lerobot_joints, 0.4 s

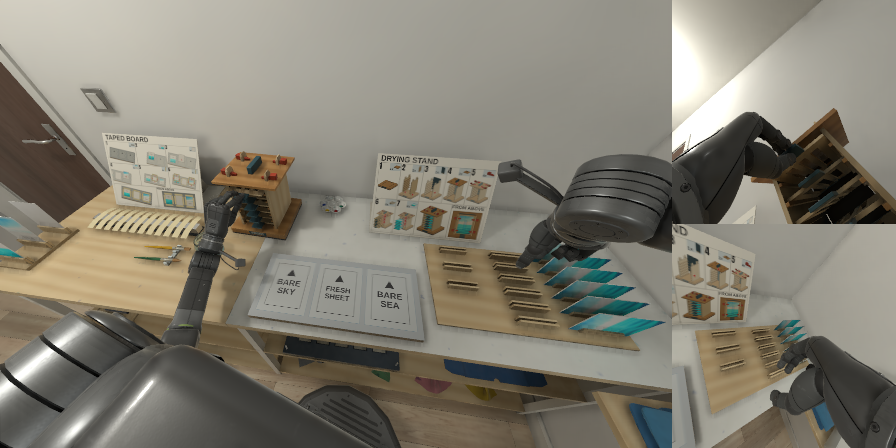R joints 114 45 -106 122 -110 94 -72, 438 -205 323, 0 0 -100, 83 -56 0, 34, tips 15 22 125, 23 71 125, 6 71 126, -10 40 66, -21 39 60. L joints -3 22 31 76 -13 49 31, 456 537 211, 98 18 -2, -4 15 -99, 0, tips 20 -40 124, 25 -55 127, 7 -53 125, -10 -43 56, -21 -38 54. Torso joints 394. Base. Head 23 46. Camera 65 32 667, 64 27 -72, 39 -92 0
{"right_j1.pos": 114.0, "right_j2.pos": 45.3, "right_j3.pos": -105.6, "right_j4.pos": 121.5, "right_j5.pos": -110.1, "right_j6.pos": 94.2, "right_j7.pos": -72.2, "right_grip.pos": 35, "right_thumb_x.pos": 14.5, "right_thumb_y.pos": 22.3, "right_thumb_z.pos": 124.5, "right_index_x.pos": 23.5, "right_index_y.pos": 71.2, "right_index_z.pos": 125.4, "right_middle_x.pos": 6.1, "right_middle_y.pos": 71.2, "right_middle_z.pos": 125.6, "right_ring_x.pos": -10.1, "right_ring_y.pos": 40.1, "right_ring_z.pos": 65.8, "right_little_x.pos": -21.1, "right_little_y.pos": 38.8, "right_little_z.pos": 59.8, "left_j1.pos": -2.7, "left_j2.pos": 22.4, "left_j3.pos": 31.5, "left_j4.pos": 75.6, "left_j5.pos": -12.7, "left_j6.pos": 49.2, "left_j7.pos": 31.4, "left_grip.pos": 0, "left_thumb_x.pos": 19.8, "left_thumb_y.pos": -40.5, "left_thumb_z.pos": 124.2, "left_index_x.pos": 24.6, "left_index_y.pos": -55.4, "left_index_z.pos": 127.2, "left_middle_x.pos": 6.5, "left_middle_y.pos": -53.0, "left_middle_z.pos": 125.2, "left_ring_x.pos": -10.0, "left_ring_y.pos": -43.3, "left_ring_z.pos": 55.7, "left_little_x.pos": -20.9, "left_little_y.pos": -38.2, "left_little_z.pos": 54.0, "t1.pos": 393.7, "forward.pos": 0.0, "left.pos": 0.0, "turn_left.pos": 0.0, "pan.pos": 23.0, "tilt.pos": 45.8}

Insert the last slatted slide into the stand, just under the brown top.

{"right_j1.pos": 114.1, "right_j2.pos": 45.3, "right_j3.pos": -105.6, "right_j4.pos": 121.5, "right_j5.pos": -110.1, "right_j6.pos": 94.2, "right_j7.pos": -72.2, "right_grip.pos": 36, "right_thumb_x.pos": 14.6, "right_thumb_y.pos": 22.3, "right_thumb_z.pos": 124.6, "right_index_x.pos": 23.4, "right_index_y.pos": 71.1, "right_index_z.pos": 125.4, "right_middle_x.pos": 5.6, "right_middle_y.pos": 71.6, "right_middle_z.pos": 125.6, "right_ring_x.pos": -10.1, "right_ring_y.pos": 40.2, "right_ring_z.pos": 65.5, "right_little_x.pos": -20.9, "right_little_y.pos": 39.2, "right_little_z.pos": 59.7, "left_j1.pos": 3.2, "left_j2.pos": 23.1, "left_j3.pos": 29.6, "left_j4.pos": 67.7, "left_j5.pos": -13.2, "left_j6.pos": 52.5, "left_j7.pos": 29.2, "left_grip.pos": 0, "left_thumb_x.pos": 19.9, "left_thumb_y.pos": -68.0, "left_thumb_z.pos": 110.8, "left_index_x.pos": 21.7, "left_index_y.pos": -43.5, "left_index_z.pos": 123.6, "left_middle_x.pos": 5.7, "left_middle_y.pos": -44.0, "left_middle_z.pos": 120.4, "left_ring_x.pos": -10.3, "left_ring_y.pos": -42.6, "left_ring_z.pos": 55.8, "left_little_x.pos": -20.3, "left_little_y.pos": -38.2, "left_little_z.pos": 54.3, "t1.pos": 393.7, "forward.pos": 0.0, "left.pos": 0.2, "turn_left.pos": 0.0, "pan.pos": 23.0, "tilt.pos": 45.8}
